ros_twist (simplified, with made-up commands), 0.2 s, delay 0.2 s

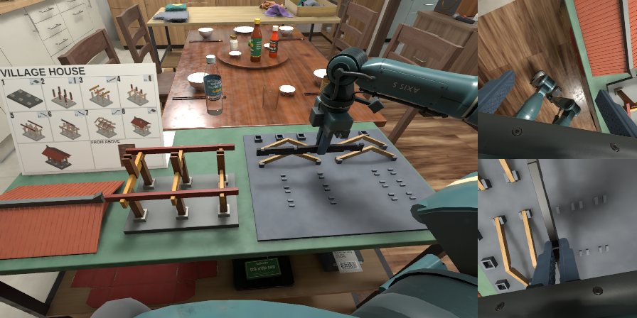R 416 -423 117, 0 0 -100, -93 37 0, 7. L 410 312 278, 1 1 -100, 58 -82 0, 110. Base. Head -26 43. Camera 104 -36 498, 66 -32 -68, -44 -90 0

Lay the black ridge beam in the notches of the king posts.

right_twist: {linear: {x: 0.005, y: 0.036, z: 0.036}, angular: {x: 0.00, y: 0.00, z: 0.00}}
right_gripper: {position: 0.000}
left_twist: {linear: {x: 0.000, y: 0.000, z: 0.000}, angular: {x: 0.00, y: 0.00, z: 0.00}}
left_gripper: {position: 0.110}
cmd_vel: {linear: {x: 0.000, y: 0.000}, angular: {z: 0.00}}
head: {pan: 0.00, tilt: 0.00}
